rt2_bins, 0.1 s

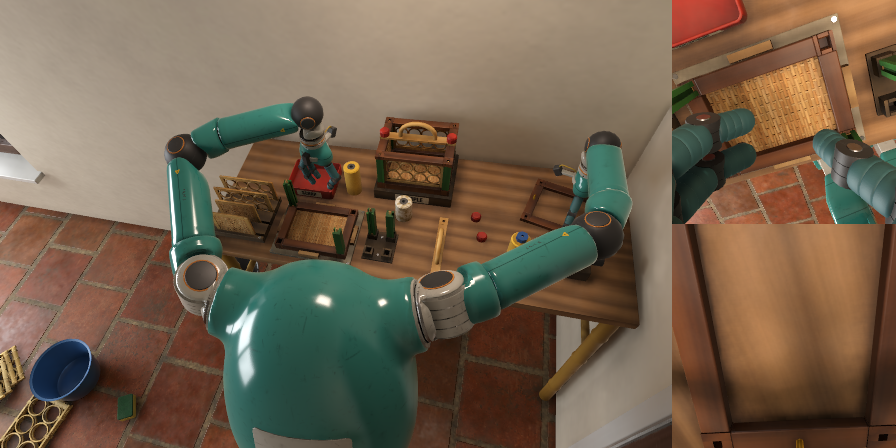R 511 -604 38, -1 0 -100, 91 -41 0, 126, tips 0 -101 126, 12 102 129, -12 102 129. L 458 65 199, 1 1 -100, -50 -87 -1, 34, tips 0 26 146, 12 -25 146, -12 -24 147. Base. Camera -303 -187 1106, 56 18 -81, 13 -98 -13

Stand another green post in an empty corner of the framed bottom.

0 128 128 128 128 128 128 0 128 128 128 128 128 128 128 128 128 122 111 127 128 129 100 187 128 128 128 128 128 128 128 128 128 128 128 128
